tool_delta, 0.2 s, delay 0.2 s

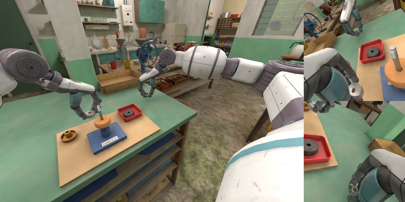R -29 339 630, 0 100 1, -98 0 19, 10, tips 21 41 153, 30 74 154, 6 70 154. L -269 302 402, 0 100 0, -47 -1 -88, 33, tips 22 -30 153, 30 -83 155, 5 -84 155. Base. Camera 393, 0 52 85, 100 0 0

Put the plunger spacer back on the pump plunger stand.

R500500500500500500490t503514496i499489496m500497499 L515504408500500500485t500487497i499508498m501507498
